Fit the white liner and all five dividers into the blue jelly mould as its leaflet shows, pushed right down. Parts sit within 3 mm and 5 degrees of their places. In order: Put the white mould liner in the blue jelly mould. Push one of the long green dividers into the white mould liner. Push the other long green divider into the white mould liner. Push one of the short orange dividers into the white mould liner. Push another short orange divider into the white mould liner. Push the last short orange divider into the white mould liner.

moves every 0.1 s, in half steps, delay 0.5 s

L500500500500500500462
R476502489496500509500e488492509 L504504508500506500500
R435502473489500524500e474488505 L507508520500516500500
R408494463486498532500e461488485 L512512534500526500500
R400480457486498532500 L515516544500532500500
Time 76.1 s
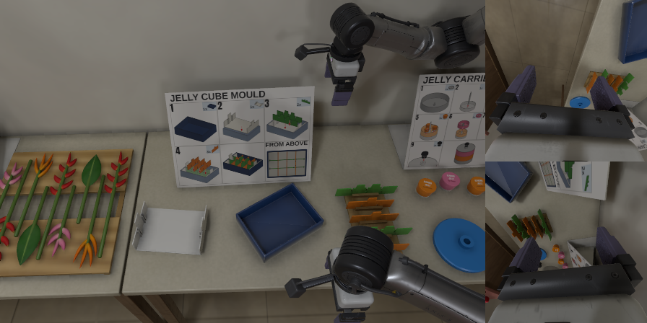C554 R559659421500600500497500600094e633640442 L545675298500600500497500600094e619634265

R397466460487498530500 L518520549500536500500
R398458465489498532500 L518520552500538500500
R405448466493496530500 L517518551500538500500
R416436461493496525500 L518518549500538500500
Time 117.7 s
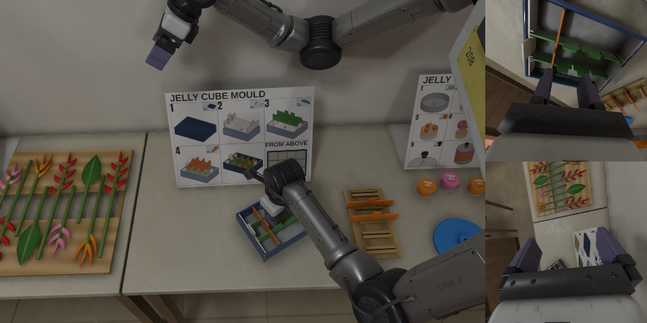C554 R451625416440579484497517598094e547633435 L524713359499600500577501564043e564659288

L596500510500462500500
L596500510500462500500
L596500510500464500500e582496505
L597500508498464499500e580492503
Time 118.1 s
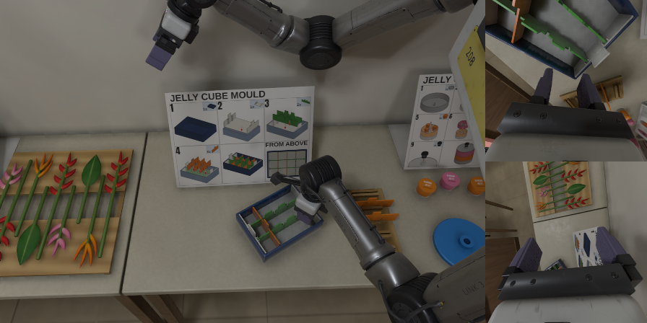C554 R451625416440579484497517598094e547633435 L545713361500600500555500583043e581663288

L590502508500466500500
L578502509500470500500
L559508505500476500500
L540514503500484500500
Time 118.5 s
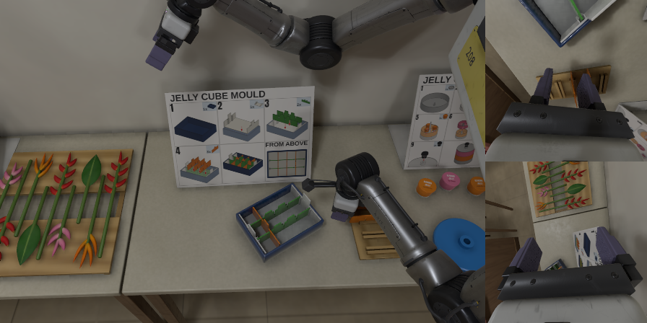C554 R451625416440579484497517598094e547633435 L566713363499600500529500596043e600664289

L522516501500492500500
L509512502
L501508498
hold
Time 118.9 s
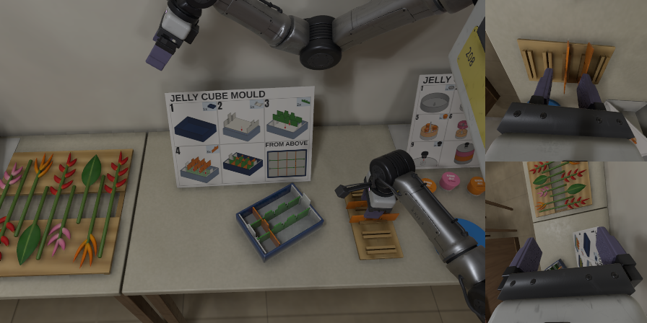C554 R451625416440579484497517598094e547633435 L585713365500600500503500600043e617662290

hold
L499500502
hold
L500508500500498500477
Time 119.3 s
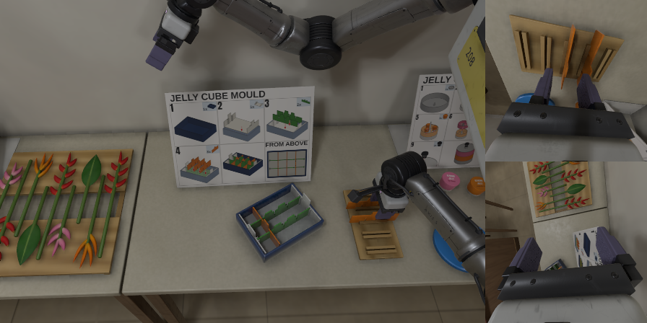C554 R451625416440579484497517599094e547633435 L591716366499600500495500600043e622660290

L500524500
L500534500
L500534500
L500524500
L500512500500500500463
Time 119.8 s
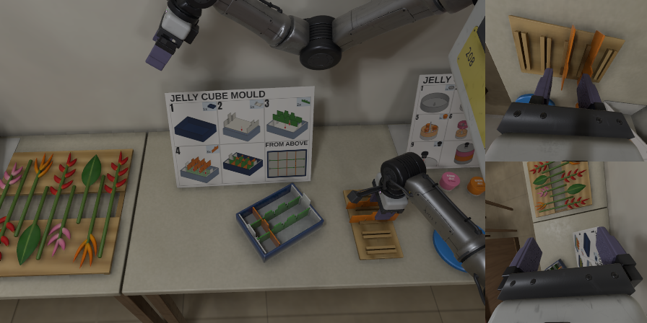C554 R451625416440578484497517599094e547633435 L591717365500600500496500600043e622660290

L500504500
hold
hold
hold
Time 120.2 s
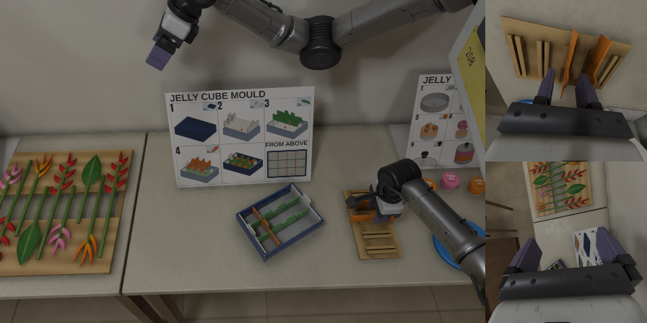C554 R451625416440579484497517599094e547633435 L591723365500600500495500600033e621661291

hold
L500474500e498500496
L500448500
L493430500500504500500
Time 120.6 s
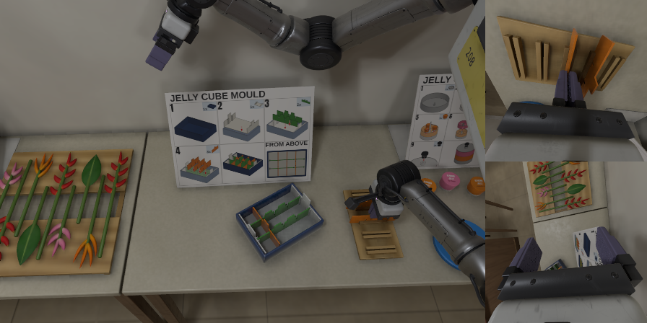C554 R451625416440579484497517599094e547633435 L591724365500600500495500600002e621661292

L487424500498506499500
L473440499498512499500
L456462502500520500500
L437482500500528500500
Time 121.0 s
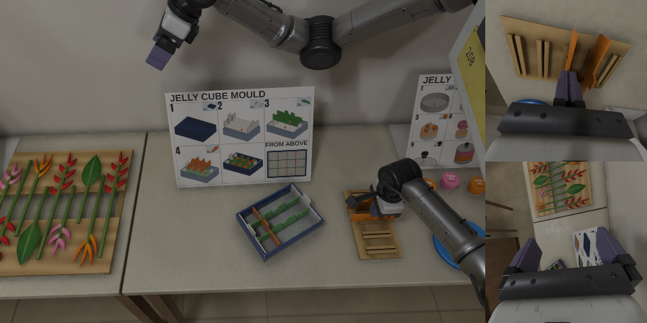C554 R451625416440578484497517599094e547633435 L591720366499600500495500600002e621661291

L426494499500532500500e423516499
L420498500500536500500
L418498498500536500500
L421500498500536500500
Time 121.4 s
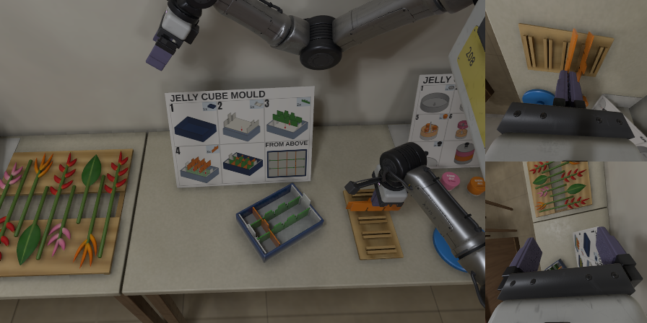C554 R451625416440579484497517599094e547633435 L587707365500600500502500600002e621661291

L423500499500536500500
L423500499500534500500
L420498500500536500500
L420498500500536500500
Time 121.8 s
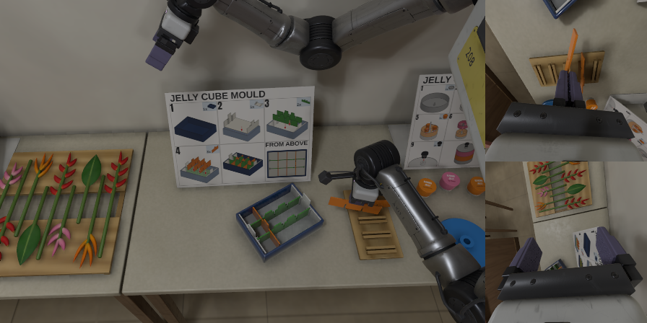C554 R451625416440578484497517599094e547633435 L570705365500600500527500596002e606664291

L420498500502536501500
L421500498502534501500
L424500498500534500500
L430502500500532500500
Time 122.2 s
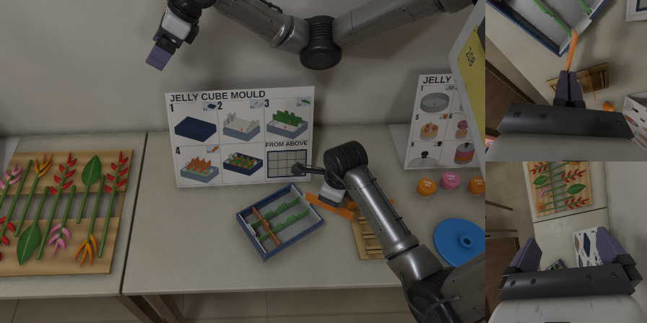C554 R451625416440578485497517599094e547633435 L553705365500600500552500585002e589664291

L440504500500526500500
L458512499500518500500
L474516501500512500500
L489516502
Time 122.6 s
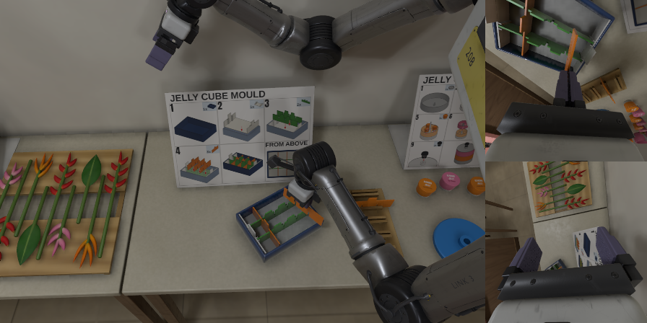C554 R451625416440578484497517599094e547633435 L536705365500600500573500568002e573662291

L497510500
hold
L501502498
hold
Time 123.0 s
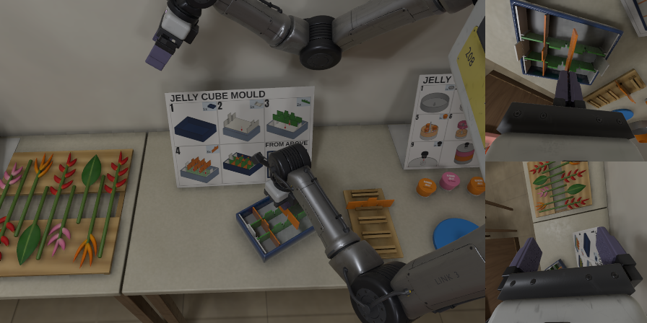C554 R451625416440578484497517599094e547633435 L524707365500600500584500554002e562659292

hold
L500514500500502500500
L500526500
L500528500
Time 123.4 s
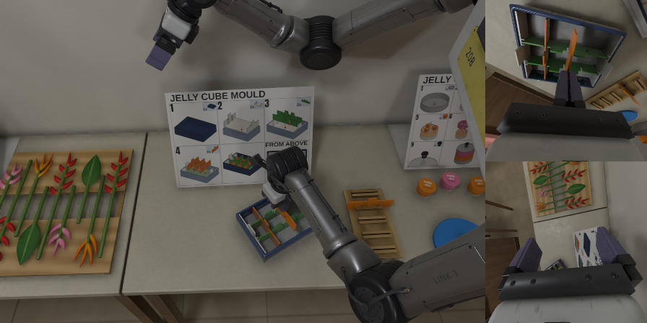C554 R451625416440579484497517599094e547633435 L524709365500600500585500553002e561658292

L500522500502500501500
L500518500
L500518500
L500518500
L500518500
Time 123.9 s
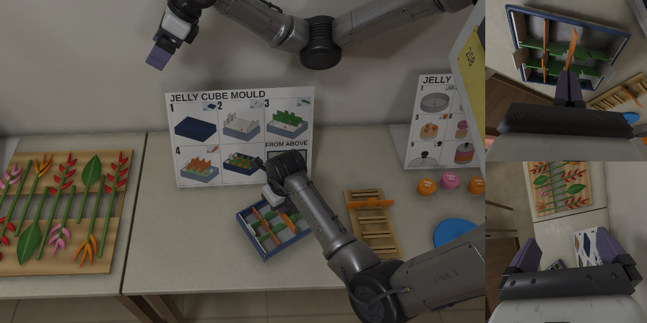C554 R451625416440579484497517599094e547633435 L524712365500600500585500552002e562658293

L500518500
L500516500
L500518500
L501522498
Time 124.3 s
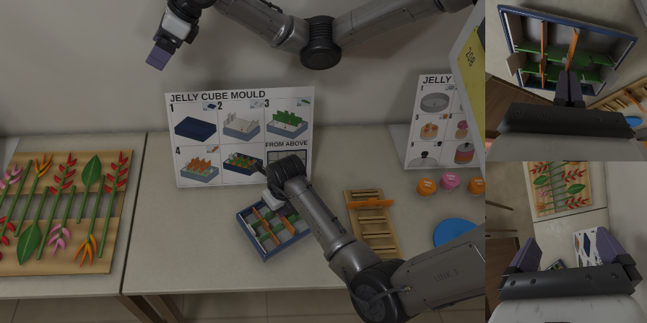C554 R451625416440579484497517599094e547633435 L524717365500600501585500552002e562659293

L500520500
L500516500
hold
hold
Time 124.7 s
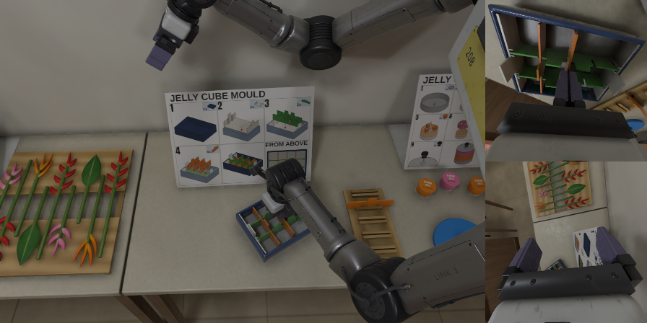C554 R451625416440579484497517599094e547633435 L523721365500600501585500552002e563659294

hold
L500504500500500500513
hold
hold
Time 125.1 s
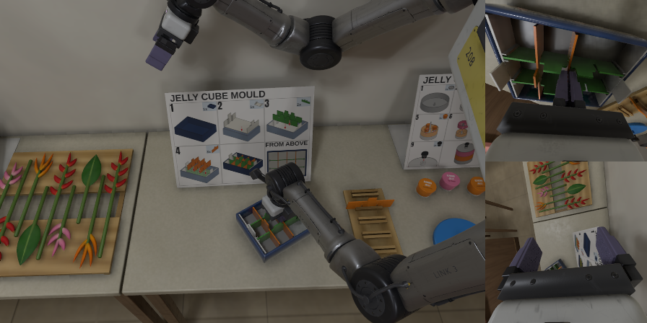C554 R451625416440578484497517599094e547633435 L524724365500600500585500552002e563659295

hold
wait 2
L501484498500500500515
L501460498500498500500
L509446502500494500520e496498485
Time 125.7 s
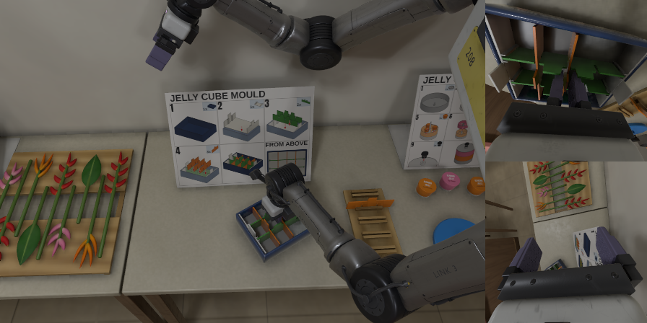C554 R451625416440579484497517599094e547633435 L524725365500600500585500552015e563659296

L524450505498490499500
L542466507498482499500
L564484511500472500500
L578496514500464500500
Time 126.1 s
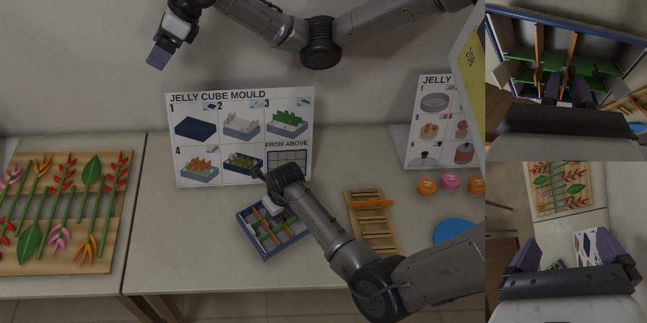C554 R451625416440579484497517599094e547633435 L524722365500600500585500552028e563659295

L582500515500462500500
L582500515500462500500
L584500516500464500500
L584500516498464499500
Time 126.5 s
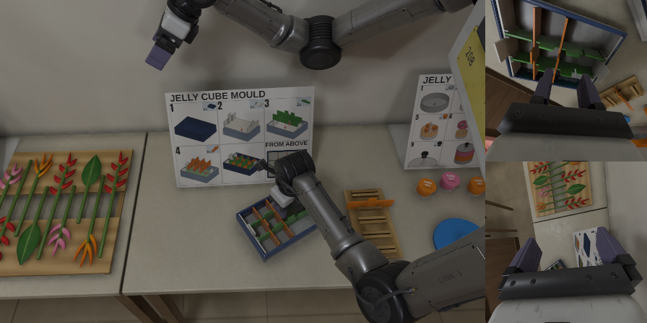C554 R451625416440578484497517598094e547633435 L530713366500600500579500561043e565659293

L584500516500462500500
L584500516500462500500
L584500516500464500500
L581500516500464500500
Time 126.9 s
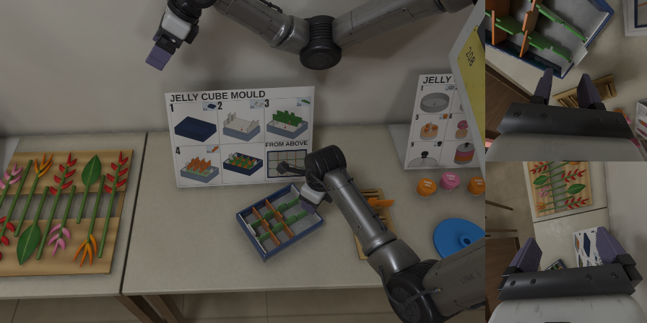C554 R451625416440579484497517598094e547633435 L548713369500600500558500581043e580663294

L581500516500462500500e570492510
L578502514501464498500
L569504512500470500500
L553506510500476500500
